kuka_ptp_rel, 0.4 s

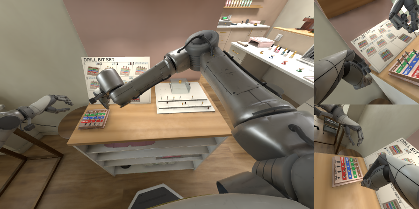R joints 98 29 -95 110 48 -53 84, 589 157 105, 5 4 -100, 79 61 7, 0, tips 17 40 135, 18 55 136, 7 47 74, -11 44 65. L joints 13 56 -2 109 81 -40 -19, 669 382 76, 47 -33 -82, -67 47 -57, 15, tips 16 -35 134, 24 -66 136, 6 -66 135, -11 -67 131. Torso joints 637. Base. Head -14 45. Camera 134 -17 518, 68 -17 -71, -24 -97 0

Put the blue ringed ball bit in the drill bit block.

R: PTP_REL {A1 -2.08, A2 -7.54, A3 0.06, A4 -6.20, A5 -2.15, A6 -2.68, A7 3.14}
L: PTP_REL {A1 0.06, A2 -0.04, A3 -0.12, A4 0.13, A5 -0.32, A6 0.00, A7 0.26}
L: GRIP(14.3)
